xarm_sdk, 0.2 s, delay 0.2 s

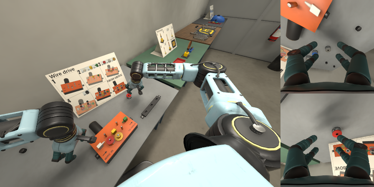R 548 -224 99, 35 -4 -94, 9 100 -1, 49, tips 19 -33 131, 19 33 131, -19 32 131, -19 -32 131. L 333 155 147, 8 29 -95, -85 53 9, 48, tips 19 32 131, 19 -32 131, -19 -32 131, -19 32 131. Base. Camera 123 -39 574, 58 -32 -75, -48 -88 0
right.set_servo_cartesian([548.4, -223.9, 98.6, -179.3, 20.4, 174.9])
right.set_gripper_position(373)
right.move_thumb(18.5, -32.7, 131.2)
right.move_index(18.6, 32.5, 130.9)
right.move_middle(-18.6, 32.4, 131.3)
right.move_ring(-18.6, -32.4, 130.8)
left.set_servo_cartesian([333.1, 155.0, 146.9, 174.4, 16.7, -123.5])
left.set_gripper_position(367)
left.move_thumb(18.6, 32.1, 131.0)
left.move_index(18.6, -32.3, 131.0)
left.move_middle(-18.6, -32.1, 130.6)
left.move_ring(-18.6, 32.0, 130.9)
base.move(0.0, 0.0, 0.0)

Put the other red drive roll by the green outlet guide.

right.set_servo_cartesian([592.2, -190.2, 67.4, -179.8, 27.1, 173.8])
right.set_gripper_position(375)
right.move_thumb(18.5, -32.9, 131.3)
right.move_index(18.6, 33.0, 130.9)
right.move_middle(-18.6, 33.0, 131.2)
right.move_ring(-18.6, -32.6, 130.8)
left.set_servo_cartesian([345.8, 221.9, 152.9, 174.3, 10.5, -143.6])
left.set_gripper_position(368)
left.move_index(18.6, -32.0, 131.2)
left.move_middle(-18.6, -32.4, 130.6)
left.move_ring(-18.6, 32.4, 130.9)
base.move(-0.1, 0.1, 0.0)
